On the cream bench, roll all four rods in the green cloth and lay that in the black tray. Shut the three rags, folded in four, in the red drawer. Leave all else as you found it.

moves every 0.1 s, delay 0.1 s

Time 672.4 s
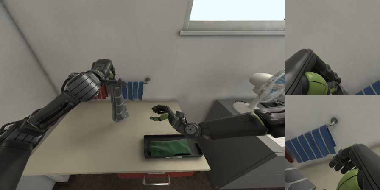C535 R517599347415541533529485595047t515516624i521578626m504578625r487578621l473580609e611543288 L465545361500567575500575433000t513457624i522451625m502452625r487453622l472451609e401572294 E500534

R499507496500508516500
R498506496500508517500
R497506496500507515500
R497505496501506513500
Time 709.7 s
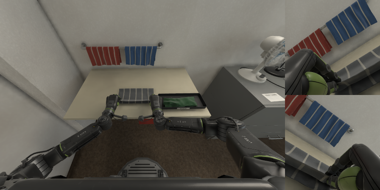C549 R517635358491570570500429571000t512543625i521552626m504552626r487547622l473549609e593597287 L460635358509571570500571429000t513457624i522451625m502452625r487453622l472451609e400611253 E500549

hold
L500499500
hold
Rt506529486m500491495 Lm503509496
Rt505519491i499488495m500496497r500505500l499505500 Lt504482492i498509496m502503498r500495500l499495501
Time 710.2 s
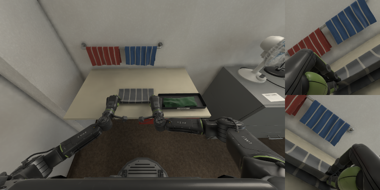C549 R517636357491570570500429571000t512543625i521552626m504552626r487547622l473549609e593597287 L460635357509571570500570429000t513457624i522451625m502452625r487453622l472451609e400611253 E500549

Rt504500498i500503499m500506499r500510500l498513501 Lt503501498i499494500m501491500r499486501l499490501
Rt503486500i500513500m501511500r499521502l499520501 Lt502514501i499489500m500487500r499484500l500484500
Rt503484500i500516501m501513500r500515501l500514500 Lt502517501i499484501m500488500r501489500
Rt502483500i500514499m500510500r501508499 Lt502517501i499484499m500488499r501492499
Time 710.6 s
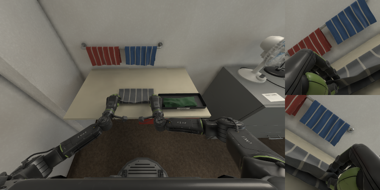C549 R517636358491570570500429571006t515538624i521558626m504560625r487561623l471564611e593597287 L460635357509571570500570429005t515463624i521444625m504442626r487440622l472439610e400611253 E500549

Rt500493500i500505499m500504500r501502498l501502499 Lt500507500i500492500m500494500l501495500
Rt500499500i500500499r500501499 Lt500501500
Li500502500
hold
Li500501500
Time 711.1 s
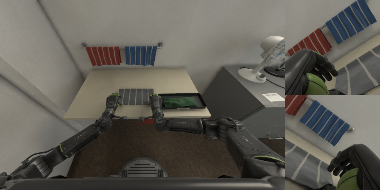C549 R517636358491570570500429571023t515528624i521566625m504566625r487566621l472568609e593597287 L460635357509571570500570429024t515473624i521434625m504434626r488434621l473432610e400611253 E500549

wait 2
R500498496 L501499496
R501498493499500500500 L501499492
R501498488498500500500 L500498488498500500500
R501496485497500500500 L500497485496500500500
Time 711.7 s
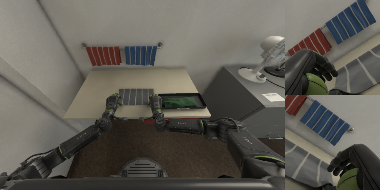C549 R517635356491571570500430571023t515528624i521566625m504566625r487566621l472568609e594597286 L460635355509571570500570429024t515473624i521434625m504434626r488434621l473432610e400611252 E500549

R501493482495500500500e506496499 L501494482495500500500
R500490482493500500500 L501491482494500500500
R500486486491501500500 L500486486492499500500
R501482490489501500500 L500481490489499500500
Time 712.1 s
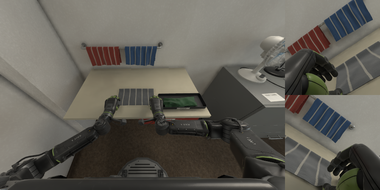C549 R517632348491577563500437577023t515528624i521566625m504566625r487566621l472568609e596596286 L460633348509577564500564423024t515473624i521434625m504434626r488434621l473432610e396608250 E500549

R501479493489500500500 L501478493488500500500
R500478496489499500500 L501478495489501500500e491484519
R500479498490499500500 L501479497490500500500e493485519
R500482498492500500500 L500482499492500500500
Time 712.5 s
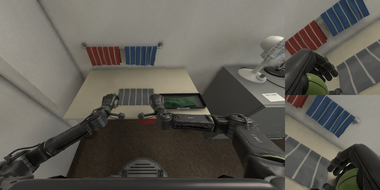C549 R517624345491586549500450587023t515528624i521566625m504566625r487566621l472568609e598591288 L460624345509586550501550413024t515473624i521434625m504434626r488434621l473432610e392602256 E500549

R500485498494500500500 L500485499494500500500
R500490499496500500500 L500490499496500500500
R501494499 L501494499
hold
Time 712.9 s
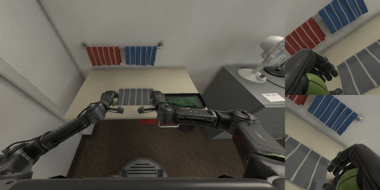C549 R518619345491590542500458591023t515528624i521566625m504566625r487566621l472568609e599587291 L460619345509590543501543410024t515473624i521434625m504434626r488434621l473432610e391599261 E500549

hold
R500499500
B501500500
B507500500
B519501500
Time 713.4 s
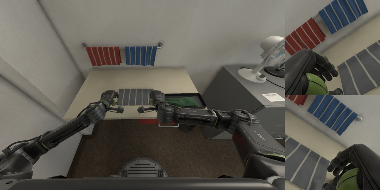C549 R518619345491590542500458591023t515528624i521566625m504566625r487566621l472568609e599587291 L460619345509590543501543410024t515473624i521434625m504434626r488434621l473432610e391599262 E500549

B532502501
B542503501
B549503501
B552503501
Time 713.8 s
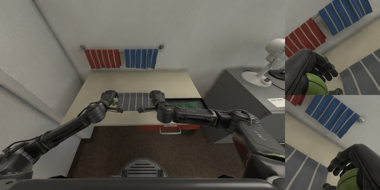C549 R517619346491590542500458591023t515528624i521566625m504566625r487566621l472568609e599587289 L460619345509590543501543410024t515473624i521434625m504434626r488434621l473432610e391599260 E500549

B549503501
B544503501
B535502501
B523501500
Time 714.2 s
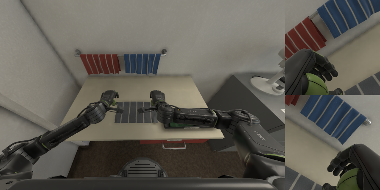C549 R517619344491590542500458591023t515528624i521566625m504566625r487566621l472568609e599587288 L460619344509590542501542409024t515473624i521434625m504434626r488434621l473432610e391599258 E500549

B509500500
hold
hold
hold
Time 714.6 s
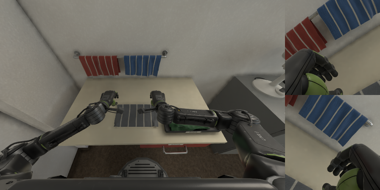C549 R517619344491590542500457590023t515528624i521566625m504566625r487566621l472568609e599587291 L460619344509590543501543410024t515473624i521434625m504434626r488434621l473432610e391599261 E500549

L500501503
hold
hold
hold
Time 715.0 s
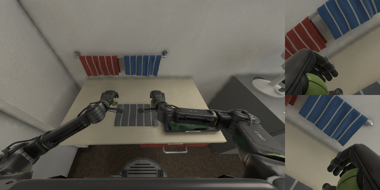C549 R518619345491590542500458591023t515528624i521566625m504566625r487566621l472568609e599587291 L460619345509590542501543410024t515473624i521434625m504434626r488434621l473432610e391599261 E500549

hold
hold
R502494502502500500500t500495500i500505500m500505500r500506500l500506500 L502494502502500500500t500504500i500495500m500495500r500495500l500495500
R503488506504500500500t500492500i500508500m500508500r500508500l500509500 L504488506504500500500t500508500i500492500m500492500r500491500l500491500
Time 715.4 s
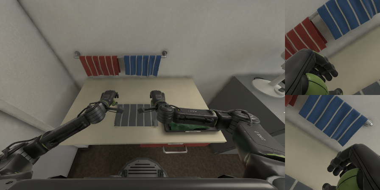C549 R518619345491590542500457590023t515528624i521566625m504566625r487566621l472568609e599587291 L460619345509590543501543410024t515473624i521434625m504434626r488434621l473432610e391599262 E500549

R505480509506501499500 L506480510506500501500
R507475512508501499500r500504500 L508474513507500501500
R508470517510501499500 L510470517509500501500r500499500
R509467520511501499500e505487504 L511468520511500501500i500499500
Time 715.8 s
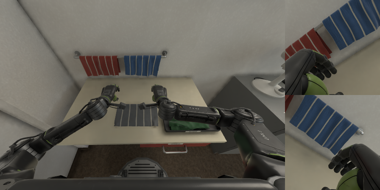C549 R520610350492585552500448586039t515520624i521574625m504574625r487574622l472577609e600585292 L463610350508586551500551414039t515480624i521427625m504426626r488425621l473424610e394600265 E500549

R510467522511501499500e505486504 L511467522512499501500
R510468523512501499500e506487503 L511467523512499501500
R510469523512501499500e504488503 L511469524512499501500
R510469524511502499500e502489504 L511469524512499502500
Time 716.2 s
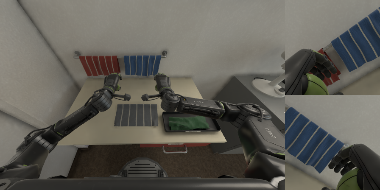C549 R524596361495575565500434576039t515520624i521574625m504574625r487575622l472577609e602579293 L467596361506576565500565424040t515481624i521426625m504426626r488425621l473423610e400600274 E500549

R511469525511502499500e501489504 L512469525511499502500
R510470525511502498500 L512470525511498501500
R510472527511502498500 L512471527511498501500e519494521
R509476529512501499500 L511475529511498501500
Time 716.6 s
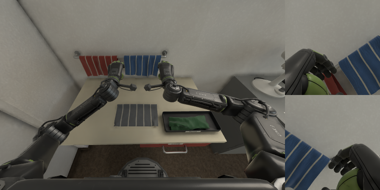C549 R528582373498564577500423564039t515520624i521574625m504574625r487575622l472577609e602574295 L473582373502564577500577436040t515481624i521426625m504426626r488425621l473423610e408599283 E500549

R508483534512501499500 L508482534512499501500
R506490536512501499500 L505490536512499501500
R502495534510500500500e487502508 L502495535511500500500
R500499530508500500500e486501509 L500498530509500500500
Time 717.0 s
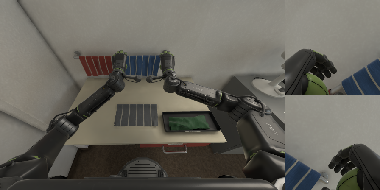C549 R532576389501550587500413550039t515520624i521574625m504574625r487575622l472577609e599574297 L476575389500550587500587450040t515481624i521426625m504426626r488425621l473423610e417598290 E500549

R499498522506500500500 L499499522506500500500
R499499514504500500500 L499499515504500500500
R499498507 L499498507
R499499501501500500500
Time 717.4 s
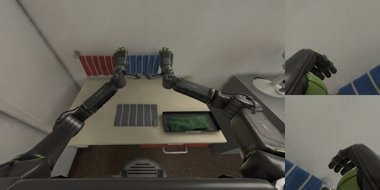C549 R532575398501543590500410543039t515520624i521574625m504574625r487575622l472577609e595575299 L476575399500543590499590457040t515481624i521426625m504426626r488425621l473423610e422598292 E500549

hold
hold
R500500501 L499500501e499497501
R500501504 L499502503e500497502
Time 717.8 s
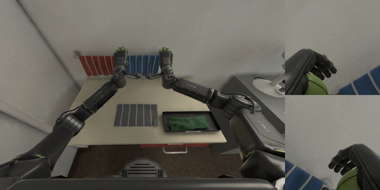C549 R531575399500542591500409542039t515520624i521574625m504574625r487575622l472577609e594575300 L476575399500543590500590457040t515481624i521426625m504426626r488425621l473423610e422598292 E500549

R499502506 L499503506
R499503507 L499504507500501499500
R499504509 L498504509
R499505511 L499505511501500500500
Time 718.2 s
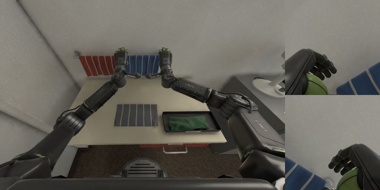C549 R531577402500542591500409542039t515520624i521574625m504574625r487575622l472577609e592575300 L475577402501543590500590457040t515481624i521426625m504426626r488425621l473423610e423597293 E500549

R498505512 L499506512
R499505512 L499506512
R499505512 L499505512
R500505511 L499504511
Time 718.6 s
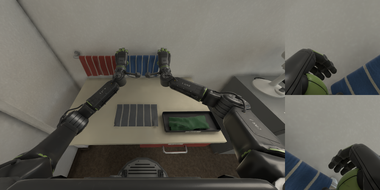C549 R531580408500542591500409542039t515520624i521574625m504574625r487575622l472577609e588576302 L475580408501542591500591458040t515481624i521426625m504426626r488425621l473423610e426597294 E500549

R499504510500500501500 L499504510
R500503508e491498505 L499503509
R499502506 L500502506
R500501504 L500501504
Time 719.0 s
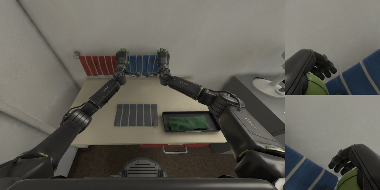C549 R531582412500542591501409542039t515520624i521574625m504574625r487575622l472577609e585577303 L475582413501542591500591458040t515481624i521426625m504426626r488425621l473423610e430596296 E500549

R500500501
hold
hold
hold
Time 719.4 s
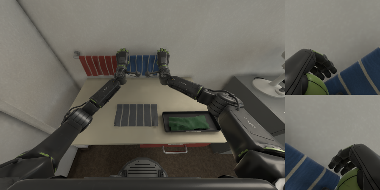C549 R531582413500542591501409542039t515520624i521574625m504574625r487575622l472577609e583576304 L475583414501542591500591458040t515481624i521426625m504426626r488425621l473423610e431595297 E500549

hold
hold
hold
hold
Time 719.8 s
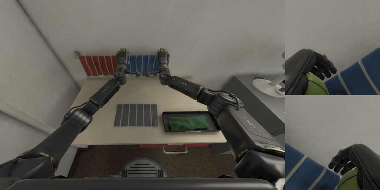C549 R531582413500542591501409542039t515520624i521574625m504574625r487575622l472577609e583576304 L475583414501542591500591458040t515481624i521426625m504426626r488425621l473423610e431595297 E500549

hold
hold
hold
hold
